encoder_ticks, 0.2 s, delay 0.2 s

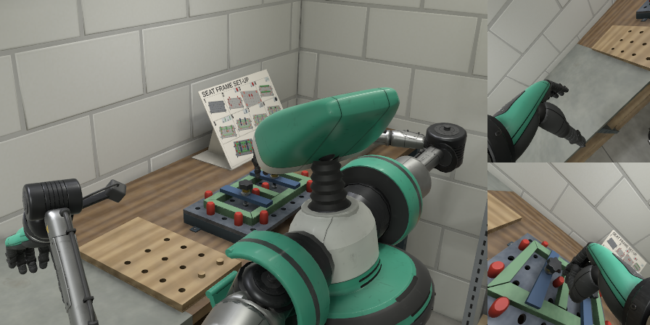R joints 72 106 -60 129 66 -41 39, 485 -387 145, 30 -1 -95, 95 0 30, 0, tips 21 44 80, 18 48 125, 6 43 74, -10 40 66, -22 39 60. L joints 124 104 -72 124 104 -90 10, 359 382 270, 0 0 -100, -97 24 0, 96, tips 15 12 123, 21 -106 124, 4 -106 125, -13 -107 122, -28 -104 102. Torso joints 205. Base. Camera -336 800 804, 55 -74 -40, -80 -60 1
2869,3255,1366,3510,2803,1587,2495,0,21,44,80,18,48,125,6,43,74,-10,40,66,-22,39,60,3454,3226,1230,3456,3227,1024,2162,96,15,12,123,21,-106,124,4,-106,125,-13,-107,122,-28,-104,102,205,0,0,2048

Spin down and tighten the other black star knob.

2869,3253,1369,3546,2772,1568,2542,0,21,44,81,17,49,124,6,43,74,-10,40,67,-22,39,60,3454,3227,1230,3456,3227,1024,2161,96,15,12,123,21,-106,124,4,-106,125,-13,-107,122,-28,-104,102,205,0,0,2048
